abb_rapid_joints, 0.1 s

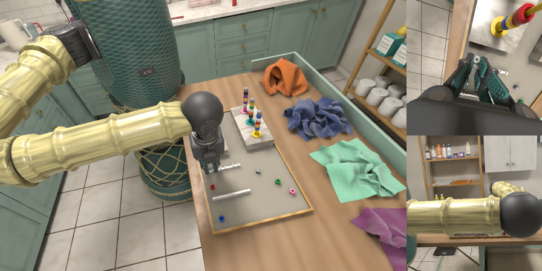R joints 93 28 86 111 98 86 -81, 614 47 874, -11 3 -99, 27 96 0, 13. Torso joints 559. Camera 932 -65 1383, -63 21 -75, 43 90 -11
MoveAbsJ [93.0,27.8,86.2,111.3,98.1,85.8,-81.2], vmax, fine, tool0;
g_MoveTo 13.1;
Set_torso [559.0];

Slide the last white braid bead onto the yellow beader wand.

MoveAbsJ [95.2,27.3,88.1,112.3,100.8,87.3,-78.4], vmax, fine, tool0;
g_MoveTo 0.3;
Set_torso [562.2];
